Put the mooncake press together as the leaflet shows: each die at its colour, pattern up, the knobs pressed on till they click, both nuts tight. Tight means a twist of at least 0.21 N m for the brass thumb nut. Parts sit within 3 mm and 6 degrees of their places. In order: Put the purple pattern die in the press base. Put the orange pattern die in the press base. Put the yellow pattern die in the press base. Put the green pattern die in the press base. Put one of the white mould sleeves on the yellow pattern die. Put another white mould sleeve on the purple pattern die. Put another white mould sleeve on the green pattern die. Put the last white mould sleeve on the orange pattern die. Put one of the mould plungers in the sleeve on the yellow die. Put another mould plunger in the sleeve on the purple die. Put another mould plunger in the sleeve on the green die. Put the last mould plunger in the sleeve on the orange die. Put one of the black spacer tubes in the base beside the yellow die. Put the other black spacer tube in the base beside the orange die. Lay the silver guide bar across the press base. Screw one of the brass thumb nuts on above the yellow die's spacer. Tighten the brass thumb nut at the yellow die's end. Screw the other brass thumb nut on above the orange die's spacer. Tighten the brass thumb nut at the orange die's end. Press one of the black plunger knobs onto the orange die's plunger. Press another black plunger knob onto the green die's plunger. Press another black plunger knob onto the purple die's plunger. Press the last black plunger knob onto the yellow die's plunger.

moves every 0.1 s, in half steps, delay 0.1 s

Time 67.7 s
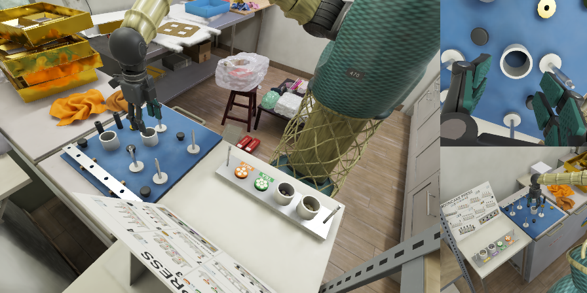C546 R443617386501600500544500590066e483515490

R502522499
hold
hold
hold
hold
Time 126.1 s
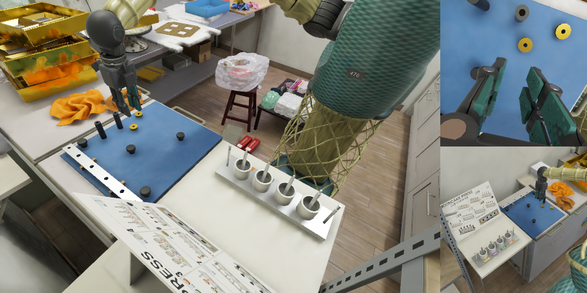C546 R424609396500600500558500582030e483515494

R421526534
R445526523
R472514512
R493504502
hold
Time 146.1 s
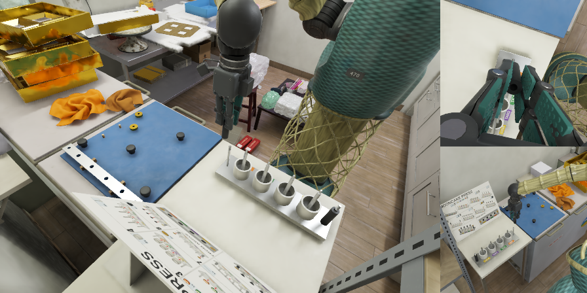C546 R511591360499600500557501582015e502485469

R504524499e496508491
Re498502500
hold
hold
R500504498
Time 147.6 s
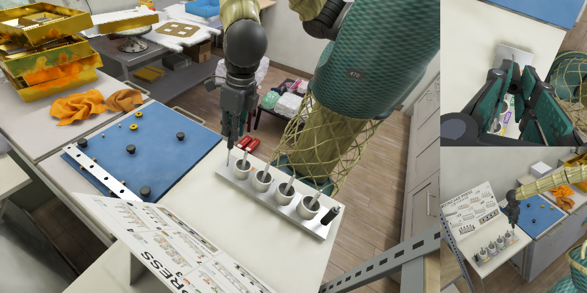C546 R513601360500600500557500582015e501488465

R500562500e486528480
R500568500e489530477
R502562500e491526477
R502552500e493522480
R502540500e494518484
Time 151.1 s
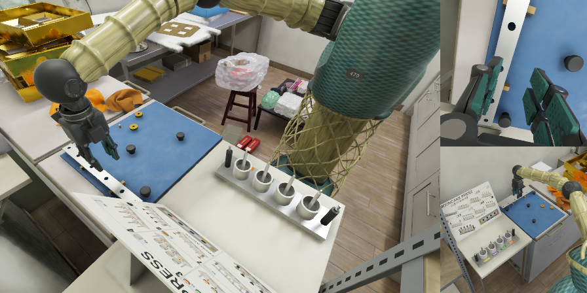C546 R419619346501600500558499582040e490536439

R471518493
R492506498
hold
hold
hold
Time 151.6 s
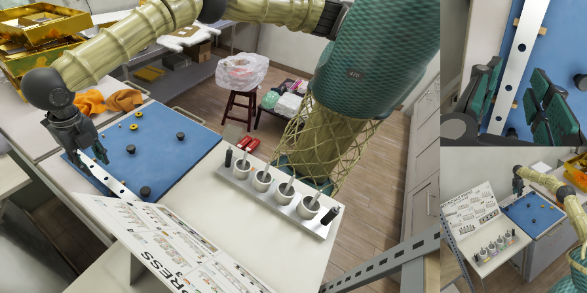C546 R415622346500600500558500582040e491541435

R500500498
R500506500500500500506
R501522502
R501538502
R500546502
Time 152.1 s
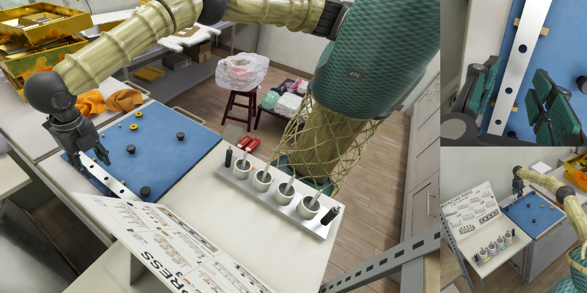C546 R415627346500600500558500582046e491543435

R500540500
R502528499
R504516499
hold
hold
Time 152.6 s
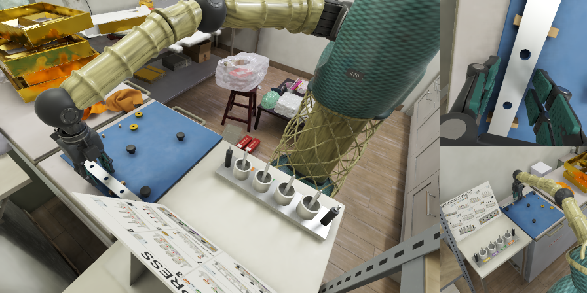C546 R415634346500600500558500582046e491547434

R500498500
hold
R502498500500500500460
R502498500500500500460
R500498500500500500460
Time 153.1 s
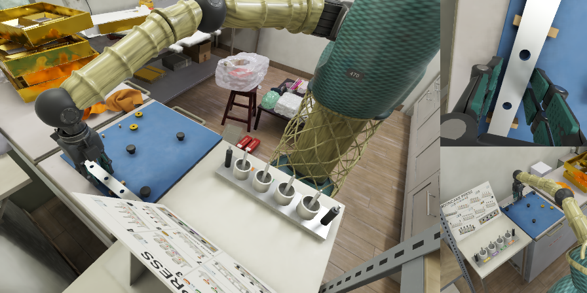C546 R414634346500600500558500582029e491546434

hold
R502488499
R502466499
R506436500
R515410500e498446524
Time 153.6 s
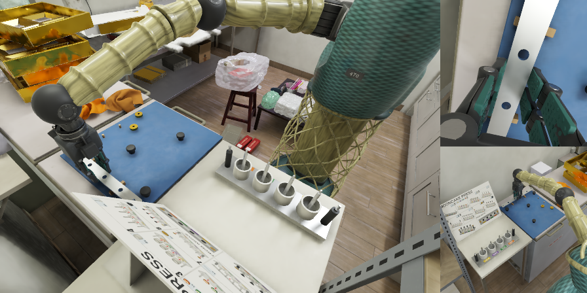C546 R415627346500600500558500582029e491542435

R525396498
R535396499
R552412497
R574436494
R592460494e502438540
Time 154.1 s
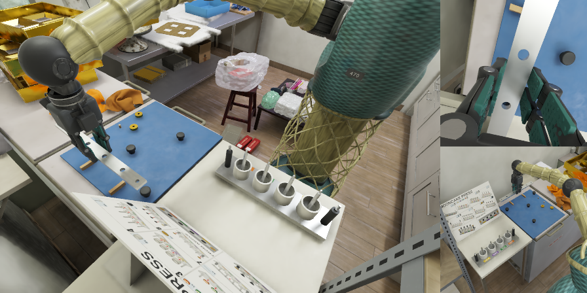C546 R427604345500600499558501582029e491523444

R602478495e503446538
R607490494e505452530
R609494492e509456523
R609494494e510458517
R609492494e512462511
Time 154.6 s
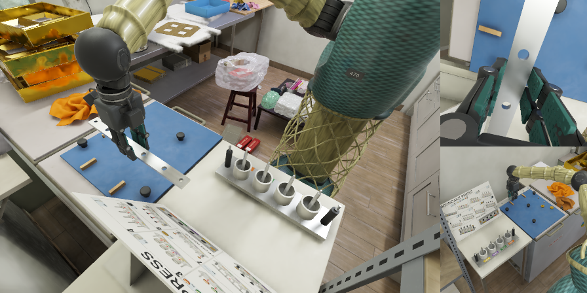C546 R455601343500600499558501582029e493509452

R607492492e515462506
R607494492e516466502
R607492492e517466498
R607492492e520466495
R607494492e521470489
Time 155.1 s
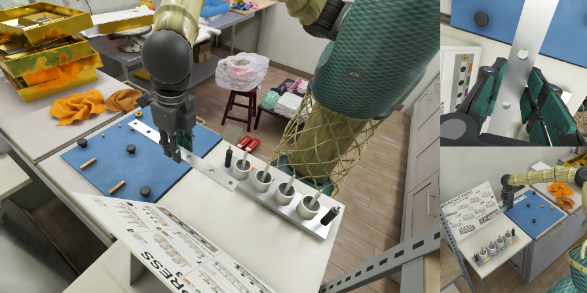C546 R483599341500600499558501582029e498499452

R607494492e522470487
R607492492e522470485
R607492492e525470482
R607494494e528472478
R607494494e531474475
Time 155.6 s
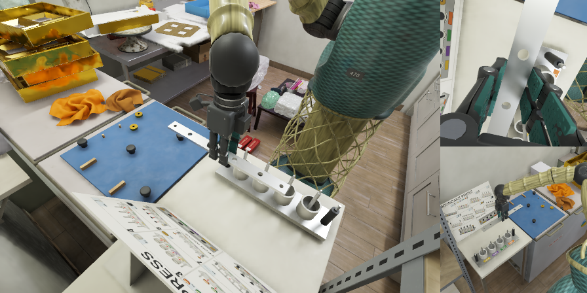C546 R512598339500600499558500582029e505491448

R605492491e532474473
R605494491e532476469
R605500491500500500500e535478466
R605508493e536482462
R583520496e528492464
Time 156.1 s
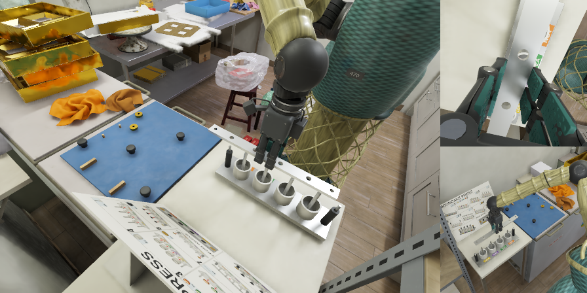C546 R540598337500600500558501582029e514484439

R546536497e512506470
R516538500
R500520500
R500502500500498500500
R502496500
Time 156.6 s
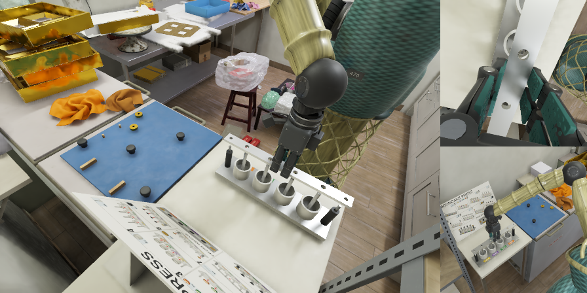C546 R546605337500600500557500582029e516485435

hold
R500500498
R499504498500502500500
R500510498
R502518499
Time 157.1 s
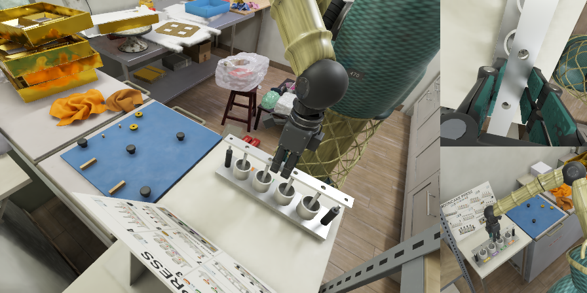C546 R546606336500600500558500582029e516486434

R500518500
hold
hold
hold
R502498500
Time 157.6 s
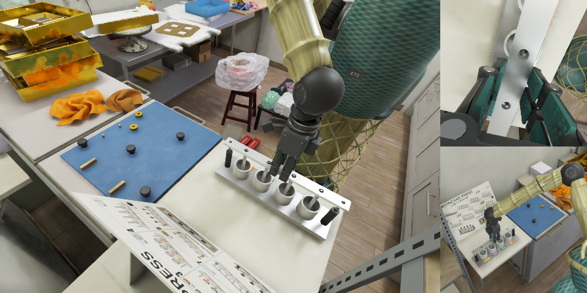C546 R546608336500600500558500582029e516486433

hold
R502502500
R502504500
R502510500
R500514500
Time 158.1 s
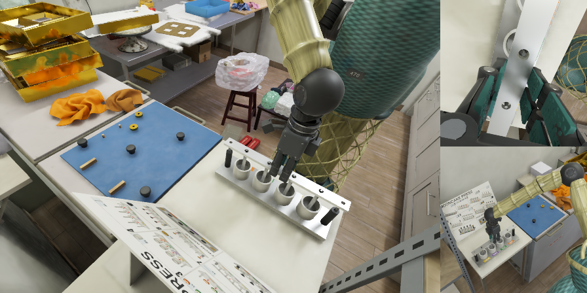C546 R546610336500600500558500582029e516487432

R500516500
R500510500
hold
R502498500
hold
hold
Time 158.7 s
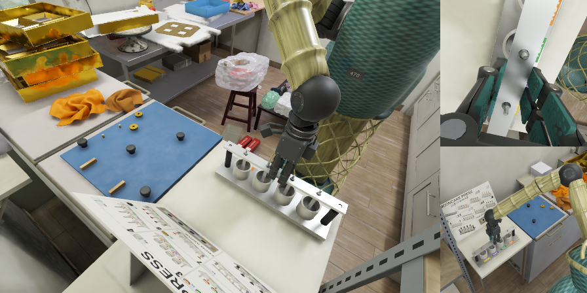C546 R546612336500600500558500582029e516488431

R500508500
R500516500
R500520500e496514493
R500518500e495514495
R500512502
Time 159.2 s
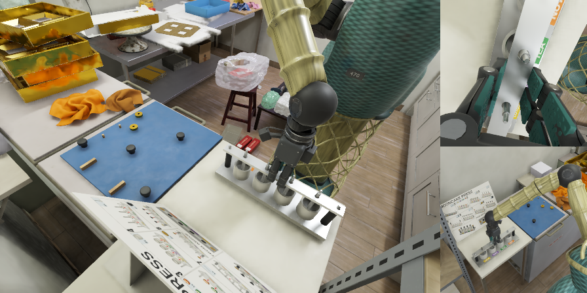C546 R546617336500600500558500582030e515490430

hold
hold
hold
R502502499500500500513
hold
hold
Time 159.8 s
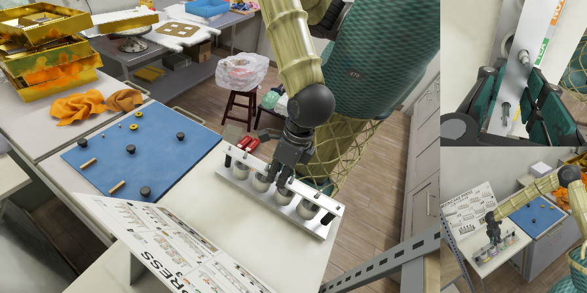C546 R546617336501600500558500582034e515491430

R500500500
R500496500
R500476500
R498454501
R488426507
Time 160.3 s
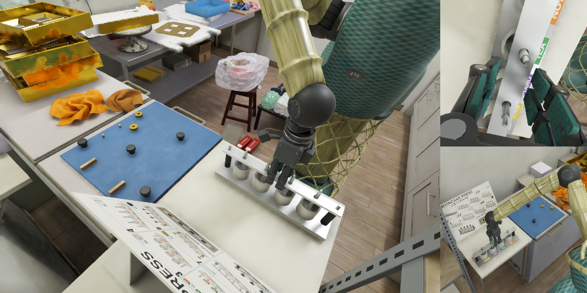C546 R546614336500600499558500582043e516488432

R473412516e491468551
R447430530e476480564
R421460542e466494572
R405486551e459508572
R400496553502500500500e460514570
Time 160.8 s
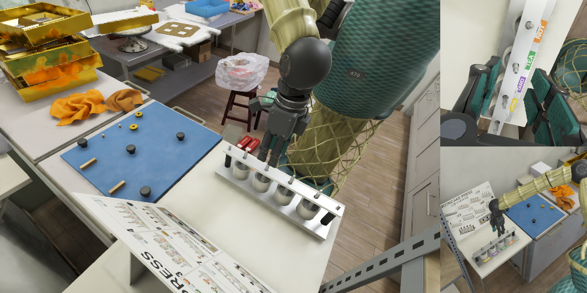C546 R533597343500600499558501582043e509484450

R402500554e460516568
R404504552e463518565
R404512552e466520562
R403520552e469524558
R405522551e470528554
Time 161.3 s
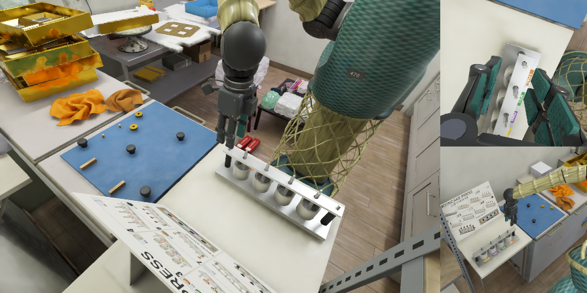C546 R506599358500600500557500582043e499490467

R405524551e470530552
R407524551e473530551
R407524551e475530549
R406524553e478530548
R404524552e479530544
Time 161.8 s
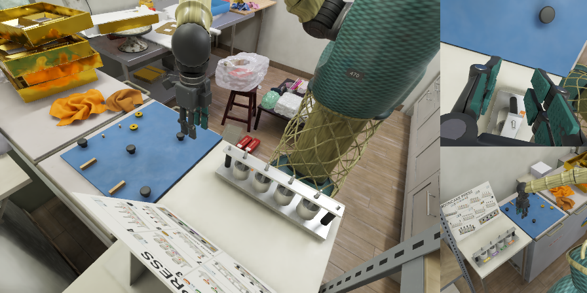C546 R480606372500600500558500582043e491498481

R405524551e482530541
R405524549e482532539
R407524551e483534537
R407522551e485532533
R406524553e486532530
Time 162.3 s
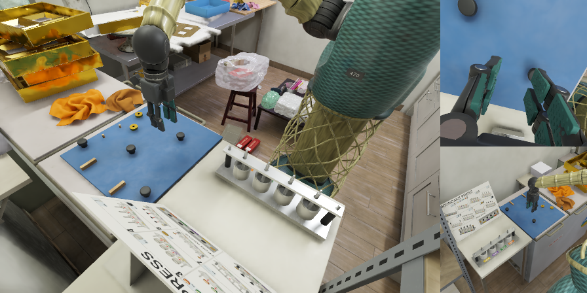C546 R454612386500600500558500582043e486507492

R405524551e486534523
R407528549e485536517
R412536546
R429536538
R450532527
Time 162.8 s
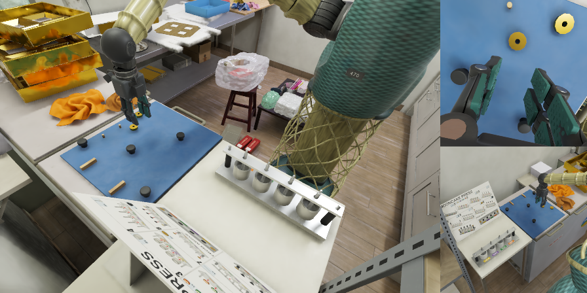C546 R429621399501600500558500582043e483517496

R474516514
hold
hold
hold
R502500499
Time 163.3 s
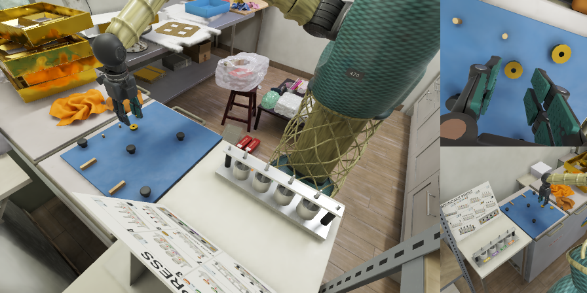C546 R424624402500600500558500582043e482518496

hold
hold
R502500499
hold
hold
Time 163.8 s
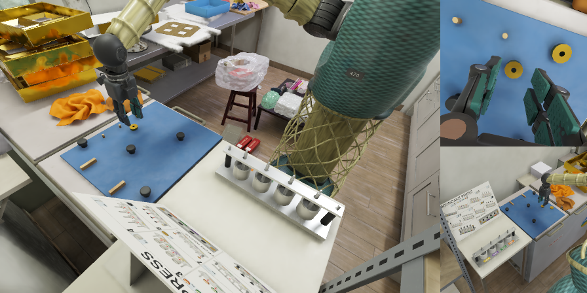C546 R424624402500600500558500582043e482519495

hold
R500526500500500500503
R500550500
R502556499e492530492
R502542499e493524496
R502522500e497512497
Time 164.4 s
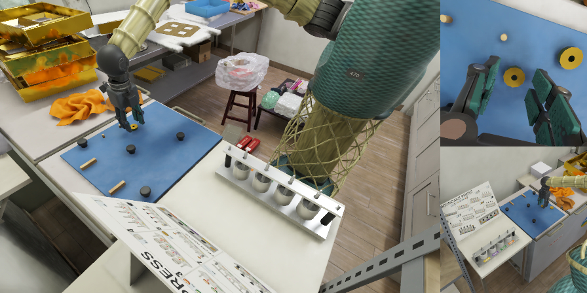C546 R424634402500600500558500582046e480524493

hold
hold
hold
hold
hold
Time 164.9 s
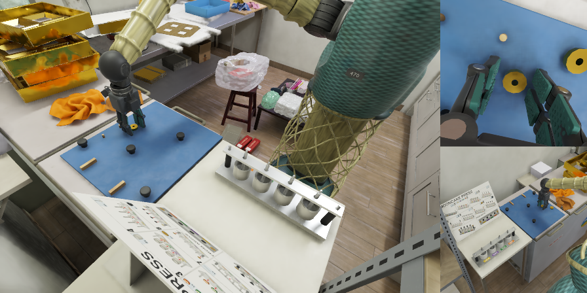C546 R424636402500600500558500582046e480524493

hold
R502496500
hold
hold
hold
R500498500500500500460
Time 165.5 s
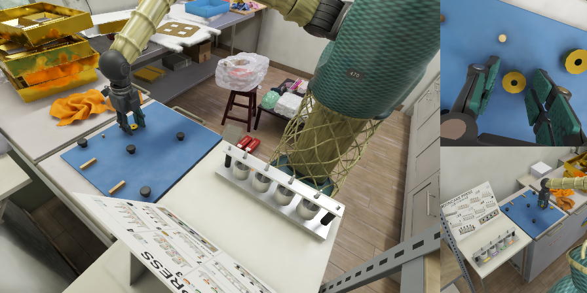C546 R424635402500600500558500582046e480524493

R500498500500500500460
R502498499500500500460
R502500499500500500473
hold
hold
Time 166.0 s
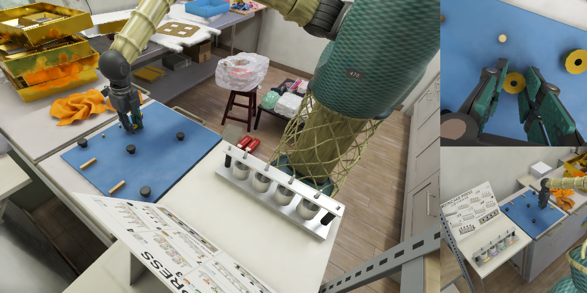C546 R424635402500600500558500582025e480524493

R500488500
R502466500
R516446492
R543436478
R565440461
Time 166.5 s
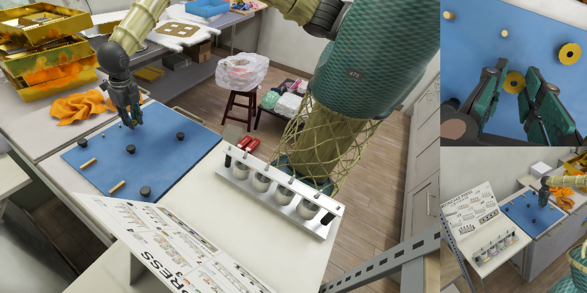C546 R428626400500600499558501582025e482518495

R582456452e513464489
R589468448e510472484
R591472449
R591470449
R594468447
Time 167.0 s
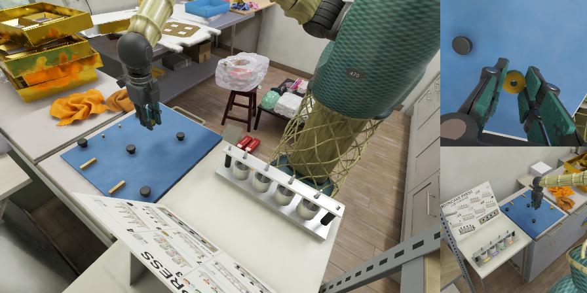C546 R451616387499600500558500582025e486508490

R592470447e514470468
R592470447e515474467
R591472449e517472463
R591470449e520468460
R592468447e521468456
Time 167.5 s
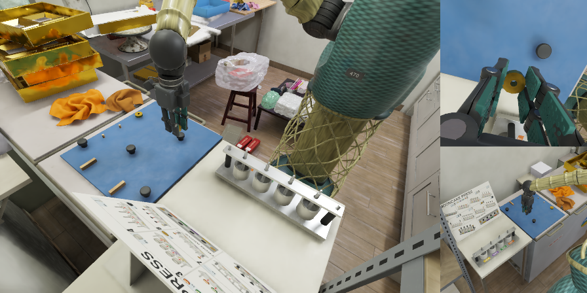C546 R475609373500600500558500582025e491499480

R592468447e524468454
R591472449e524470452
R589472448e527472451
R589470448e529472450
R591472449e529474450
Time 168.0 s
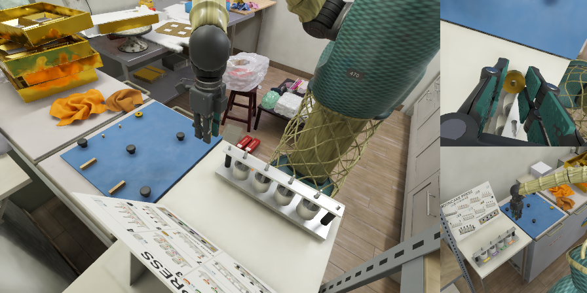C546 R499601359500600500558500582025e498491467

R592474447e532474446
R591480449e533478442
R594486447e534482438
R594494447e537486435
R594500445e537490433
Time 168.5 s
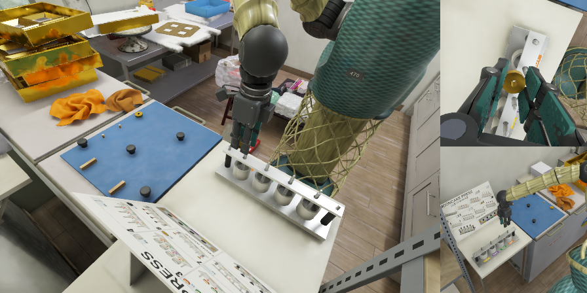C546 R525597345500600500558500582025e508485450

R594500447e539492434
R594498445e542492432
R594500447e546494433
R594500445e547496434
R594500447e549500434
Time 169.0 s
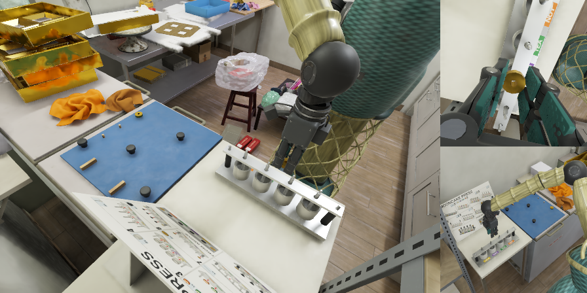C546 R550597330500600500558500582025e520483432

R592498447e551500436
R592498447e553502437
R591508449e553508435
R586524451e551516434
R567542463e539524442
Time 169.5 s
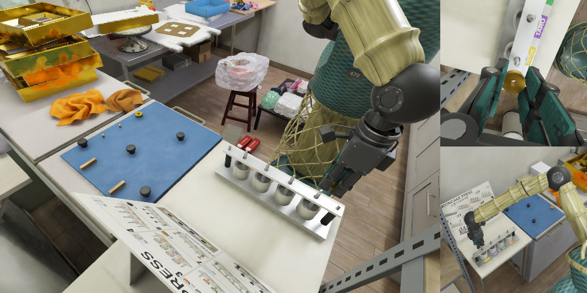C546 R574599316500600500558499582025e534485414

R536550480e520524460
R512542495e505520479
R500520500e500510494
Re500502500
R500498500500500502500
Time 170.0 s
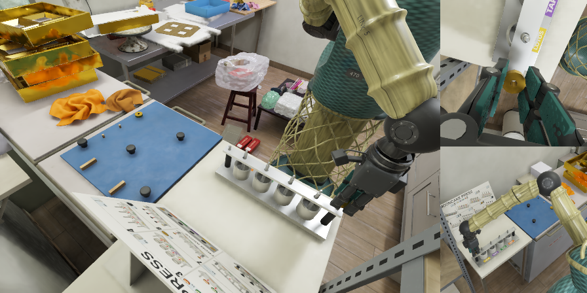C546 R579607313501600500558500582025e537489408

hold
hold
hold
hold
R500500502
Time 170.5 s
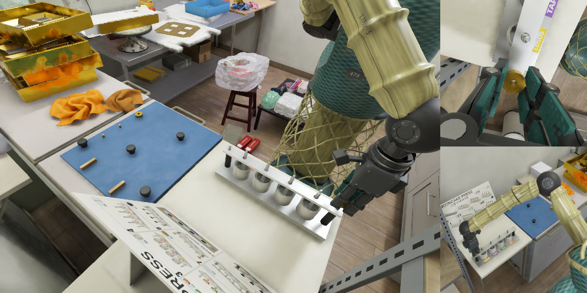C546 R579607313500600500558500582025e538488408

hold
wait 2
R500504500
R500508500
R500512500
R500514500
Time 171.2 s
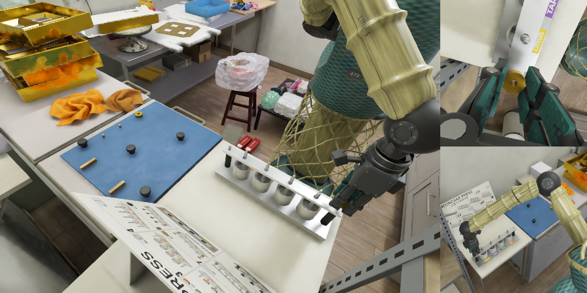C546 R579608313500600500558500582025e538489407

R500510500
hold
hold
hold
R500508500
R500516500500506500500
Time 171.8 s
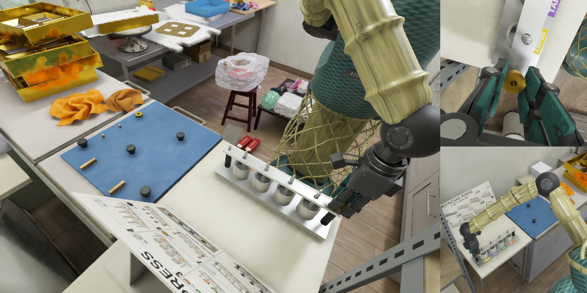C546 R579610313500600500558500582025e538490407

R500512500500544500500e516492492
R498504501500582502500e539472493
R498504501500602502500
R498504501501606502500
R498504501501606502500
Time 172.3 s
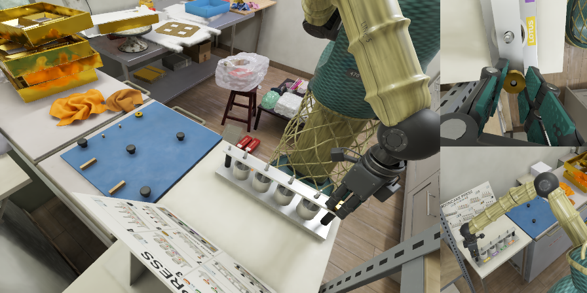C546 R579612313501600499594499535025e548483405

R498504501501606502500e571464487
R498504501501608502500
R498504501501608502500e578470486
R498502501501608504500
R498502501501606502500
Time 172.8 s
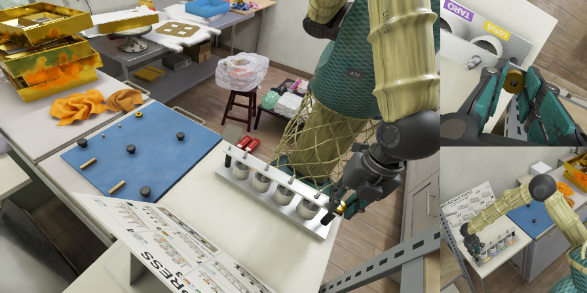C546 R579612313501600499581499441025e567474402

R496502501503600503500e576486486
R496502501503594503500e548494489
R496502501501594502500e522498495
R496502501501594502500e509500496
R496502501501594502500e507502496
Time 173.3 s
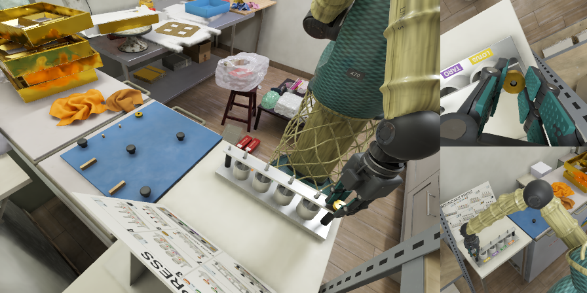C546 R579612313501600499504499400025e577472401

R496502501503592503500e507502496
R496502501503592503500e507502496
R496502501501594502500e507502498
R496502501501592502500e505502497
R496502501501562502500
